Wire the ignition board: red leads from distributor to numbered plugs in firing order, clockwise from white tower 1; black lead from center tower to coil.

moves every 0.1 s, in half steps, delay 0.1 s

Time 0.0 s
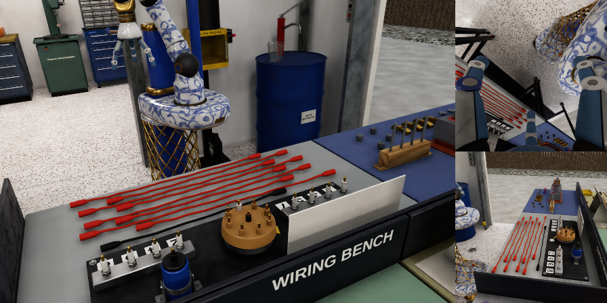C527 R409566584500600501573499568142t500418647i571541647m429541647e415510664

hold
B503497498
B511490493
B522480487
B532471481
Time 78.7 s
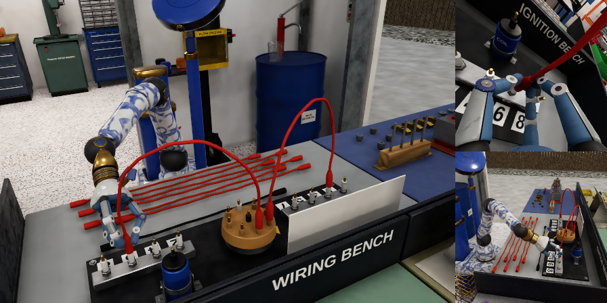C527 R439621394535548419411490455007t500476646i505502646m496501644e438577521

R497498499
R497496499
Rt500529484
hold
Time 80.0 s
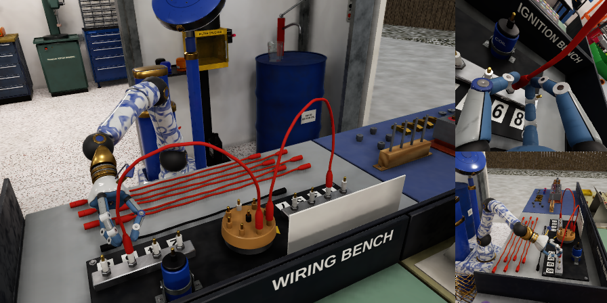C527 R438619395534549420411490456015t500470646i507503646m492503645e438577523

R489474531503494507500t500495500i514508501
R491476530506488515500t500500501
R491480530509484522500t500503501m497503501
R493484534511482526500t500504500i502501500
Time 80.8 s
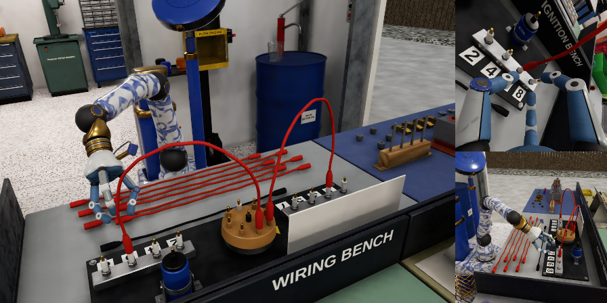C527 R434612409533564431426473439040t500469647i523513646m477513647e438574529

R500500535513480529500
R502500536512480528500t500501500
R502502536512480528500
R502504536513480529500
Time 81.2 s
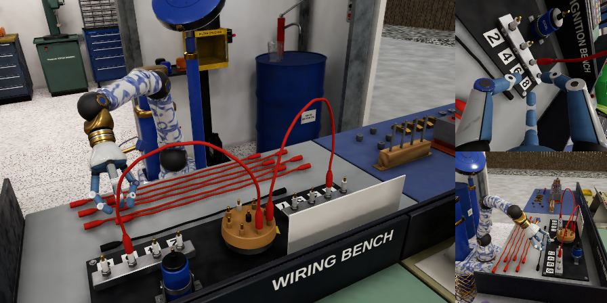C527 R434612417528576442442465426037t500473647i523513646m477513647e439574531

R501506534513478529500
R504504535513478529500
R502504536513480529500
R504506535511480530500
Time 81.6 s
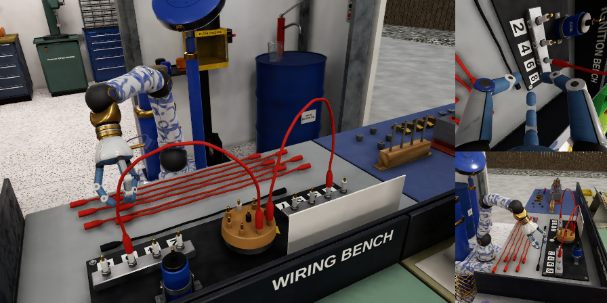C527 R434614425519586452463461416037t500473647i523513646m477513647e440573533

R503506533510480528500
R504506535513478529500
R502508536513480529500
R502510536513480529500
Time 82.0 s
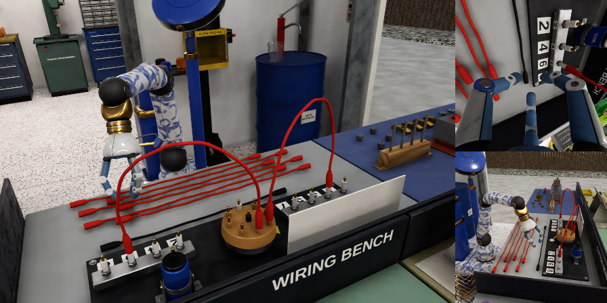C527 R434615432506592461485462409037t500473647i523513646m477513647e441572536

R501510534513480529500
R503512533513480529500
R501518532513480529500
R497520529512480528500
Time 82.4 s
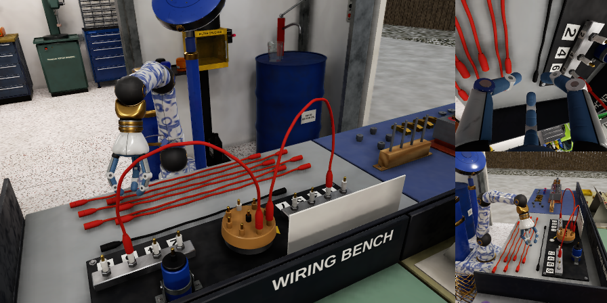C527 R434618440491595469506469405037t500473647i523513646m477513647e442572540

R495524524512480528500
R493530518511480530500
R491532508511480530500
R489534500512480528500
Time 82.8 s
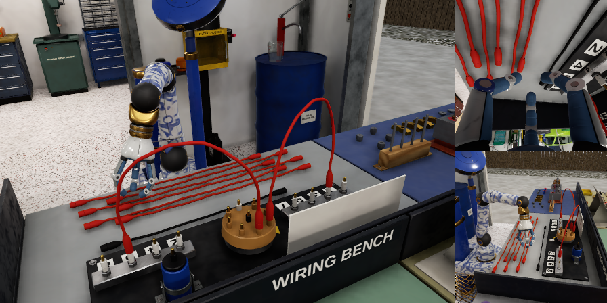C527 R432623446476593474526480405037t500473647i523513646m477513647e443571543

R487536495510482524500
R486536493508486518500
R488530492
R489526494502498504500
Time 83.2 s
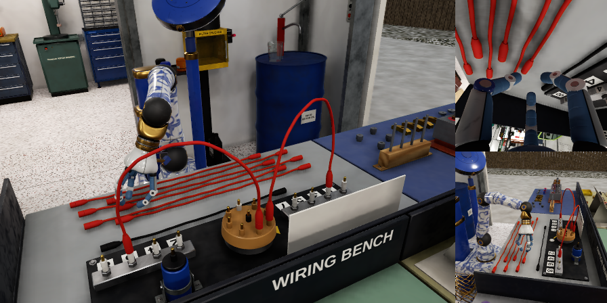C527 R429630445463590476540493409037t500473647i523513646m477513647e444572541

R493514499
hold
hold
hold
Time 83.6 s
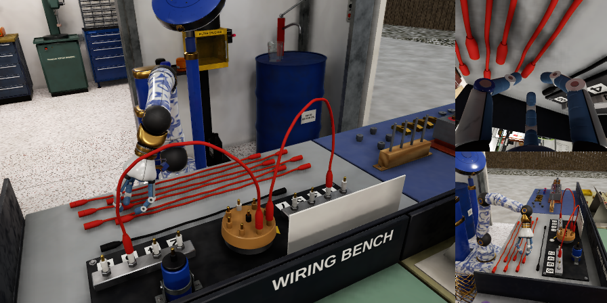C527 R428634445462589477541494409037t500473647i523513646m477513647e444572540

R496510495
R490520491
R486528488
R487528490498498501500
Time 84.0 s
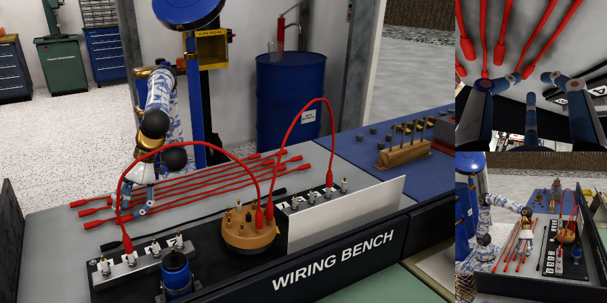C527 R427636443462589477541494409037t500473647i523513646m477513647e444572539

R488526492
R491518495
R498512494
R503504492
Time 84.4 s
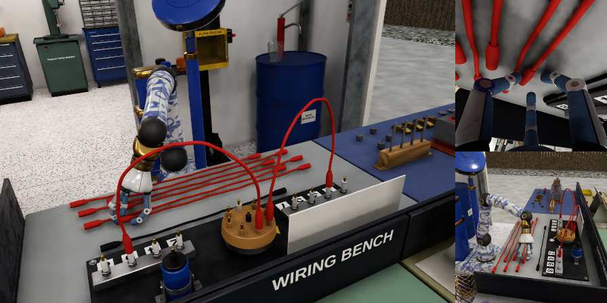C527 R424641442461589476542493410037t500473647i523513646m477513647e444572537

R503504492
R501508497
Ri501501501
Ri503501502
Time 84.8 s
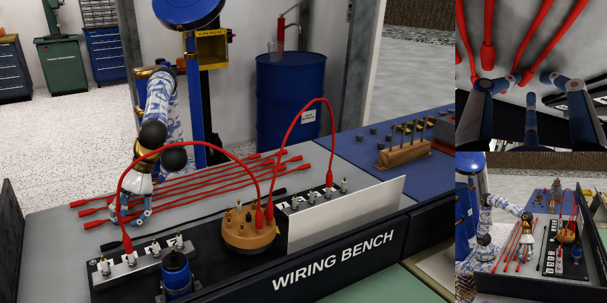C527 R425642441462589475542493410036t500473647i521513645m477513647e444572536

Ri504501502
Ri505502502
Rt500503500i502500502m502499500
R499508498t500505500i499499502m504497500
R499510498t500505500i499498501
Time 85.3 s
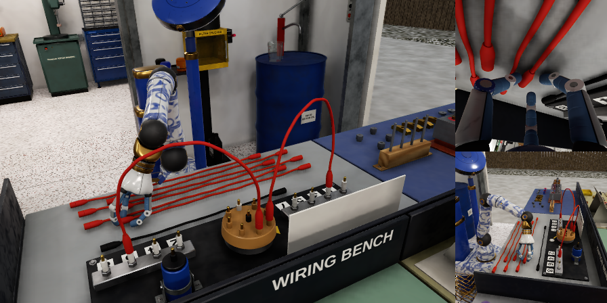C527 R425642441462589475542493410034t500474647i520512645m478513647e444572536

R498512501t500505500i499498501m504497500
R498512501t500505500i500498502m504498500
R497512499t500505500i501498502m505498500
R499514498t500505500i501498502m505498500
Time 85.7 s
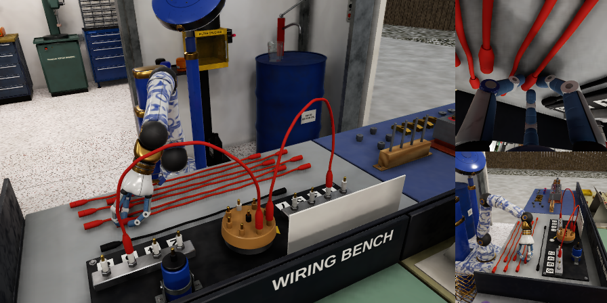C527 R425643441462589475542493410021t500480646i513510644m483510647e444572536

Rt500505498i498496499m507495496
Rt500516491i485488490m521487486
Rt500526484i473482478m533480474
Rt500529482i472480474m528480475
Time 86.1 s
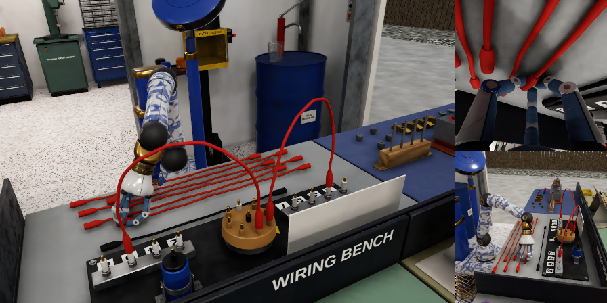C527 R425643441461589476542494410011t500483645i508509643m493509643e445572536

Ri477480478m520480481
Ri478479479
Rm520479481
hold
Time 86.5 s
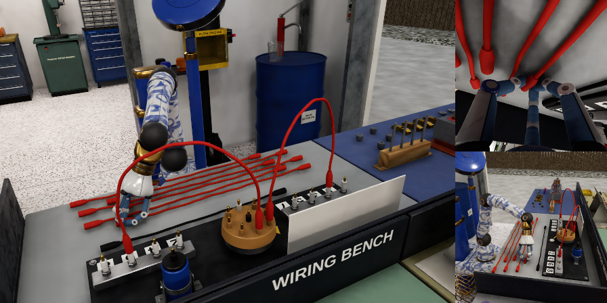C527 R425644441461589476542494410009t500483645i505509642m494509642e445573536

Ri479478478m519478481
hold
R500508496
R500498496
R501484497i480477478m518478482
R499464498499502494500
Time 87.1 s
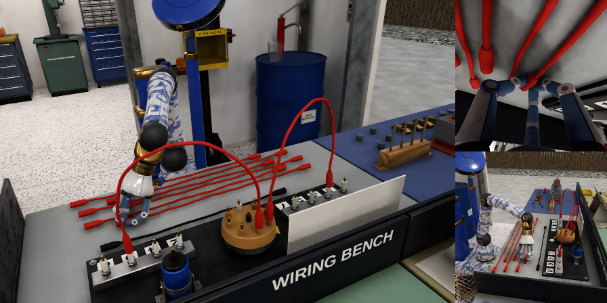C527 R425643441461589476542494410009t500483645i505509642m494508643e445573536

R500446500497506488500t500525486i486480484m511481488
R506436499496510480500t501521488i490482488m506483492
R515430500497514473500t501522488i490481488
R529430496496518469500t501527484i488480487m507482491
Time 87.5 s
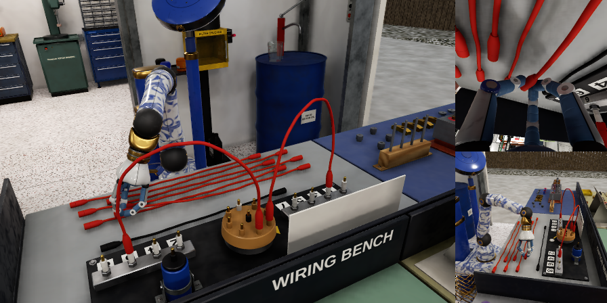C527 R426633441468591476538489408009t500482645i506508642m494508643e444572537

R543436495495518467500t501530481i485479483m510480488
R552444495494516466500t501532479i482478480m513479486
R557450495496516465500t501531480i481477478m514478484
R560454494496518465500
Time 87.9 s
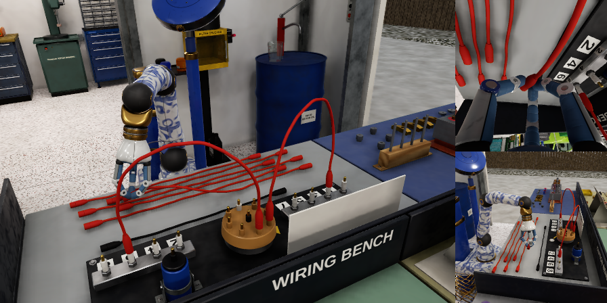C527 R435620440487596475522479405009t500482645i505508642m494508643e443573536

R562456493495518467500t501531480m513478485
R563456495495516467500
R565458494494516466500t501531480i482476479m512477486
R565460490494516466500
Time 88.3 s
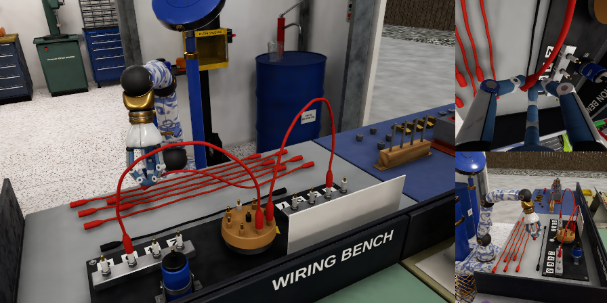C527 R448610439506596472504472404008t500482645i505508642m494507643e444573534

R564460488494516466500
R565466479494516466500t501531479i483476479m511477486
R564470473494518466500
R563478464496518465500t501531479i484476479m510477487
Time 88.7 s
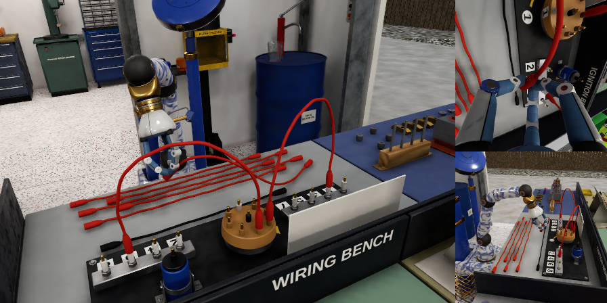C527 R463602435526591466485469406008t500482645i505507642m494507643e444573533

R561484459494516466500
R558492452494516466500t501532479m509477487
R558496447494516466500t501532479i484475479m508477488
R555500444494518466500
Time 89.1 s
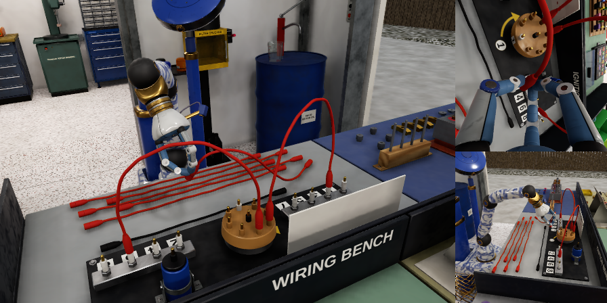C527 R476598427542581459466472410008t500482645i505507642m494507643e446575528

R555504444492518466500t501532479m507477489
R553510445492518466500
R553514445492516466500t501532479i485475480m506477490
R548520449493516468500
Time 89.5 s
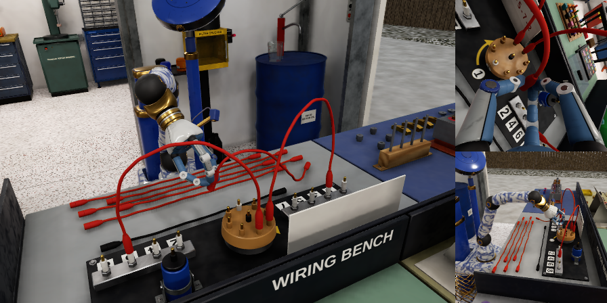C527 R489598415554568450449479417008t500482645i505507642m494507643e447576524

R543528458494514470500
R532532469495512478500
R524530475496508484500
R518524481t501532479i485474480m505477490
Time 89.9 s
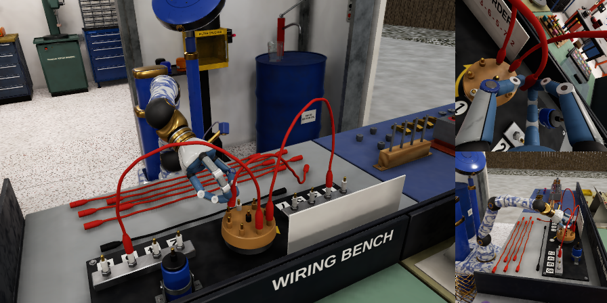C527 R498603405561554442437488423008t500482645i505507642m494507643e448577522

R512518488t501528483i490478486m501481494
R508510494t501525486i493480489m498484496
Rt501525486
Rt501526485
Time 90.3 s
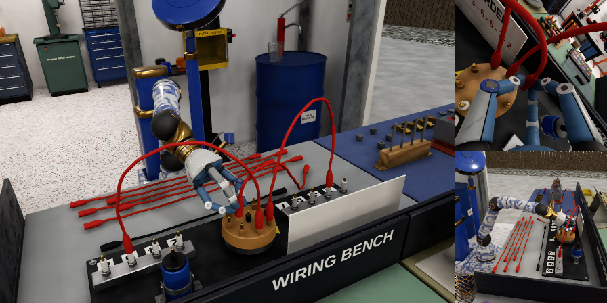C527 R501607402562552441436489424009t500481646i505507642m494507643e449578520

Rt501528483
Rt501528483
Rt501527484
R501506502502502495500t501527484
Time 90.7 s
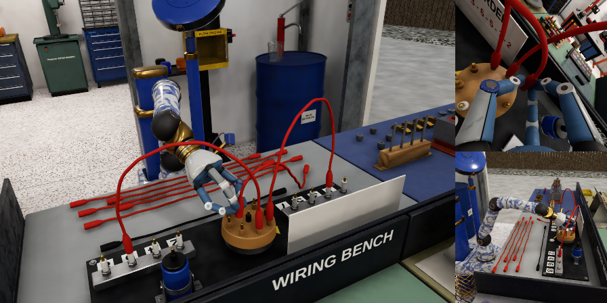C527 R501607402562552441436489424009t500481646i505507642m494507643e449578520

R503518503505506487500t501527483
R503524503506506484500t501527483
R502522504505506485500t501527483
R501518502502504490500t501527484
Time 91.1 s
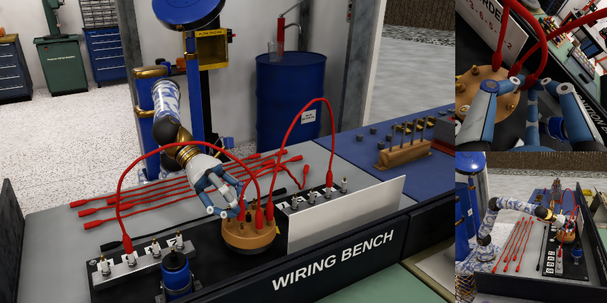C527 R501610403564549440433496426009t500481646i505507642m494507643e448578520

R501514502t501527484
R500514500502500499500t501527484
R498512501t501527484
R500514500t501527484i492480488
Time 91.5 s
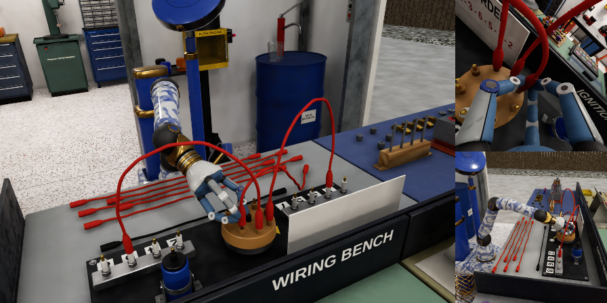C527 R502613403564547439432500427009t500481646i505507642m494507643e448578521

R500514500t501527484i491480488m499483496
R500518500t501530481i488478484m502481494
R500520500t501533478i484476481m505479491
R502522499t501533478i482475479m506478490
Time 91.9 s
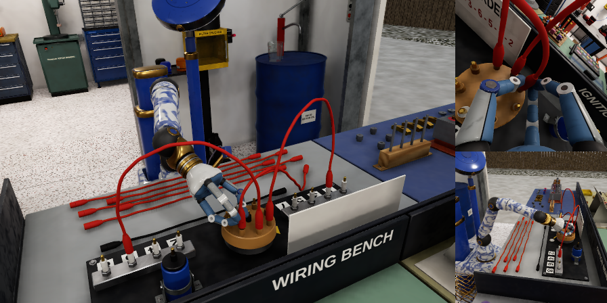C527 R501615403565546439432500427008t500482645i506507642m495507643e448578521

R501526497t502533478m505477490
R501526497t500530482i476483477m524482476
hold
hold
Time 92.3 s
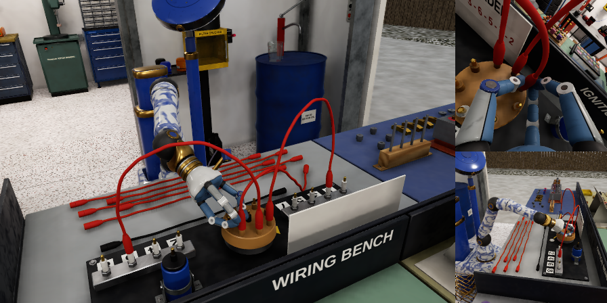C527 R501617403565546439432500427008t500482645i506507642m496507643e447578521

hold
R501508497
R501500497
R499496498
